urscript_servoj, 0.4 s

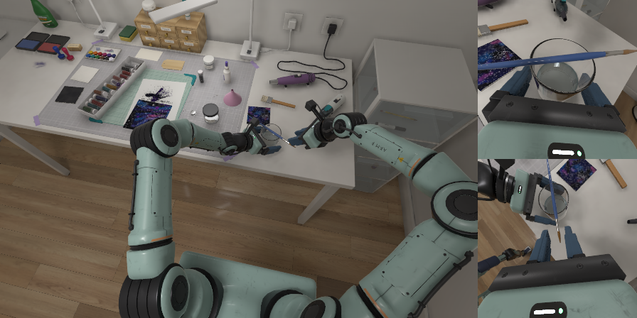R joints 32 46 50 94 138 -36 -33, 510 -87 148, 28 48 -83, 87 -50 0, 30. L joints 12 61 15 91 110 23 7, 562 -2 37, 56 -66 -50, -76 -65 0, 94. Torso joints 335. Camera 19 13 841, 47 10 -88, 20 -98 0
servoj([0.5630, 0.8010, 0.8642, 1.6468, 2.4100, -0.6330, -0.5781]) # right
rq_move(173) # right
servoj([0.2042, 1.0709, 0.2534, 1.5886, 1.9279, 0.3931, 0.1196]) # left
rq_move(1) # left
set_torso([0.335])

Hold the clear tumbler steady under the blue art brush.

servoj([0.6596, 0.6947, 0.9805, 1.6628, 2.4973, -0.7437, -0.6238]) # right
rq_move(0) # right
servoj([0.2134, 1.0487, 0.2520, 1.6164, 1.9289, 0.3996, 0.1159]) # left
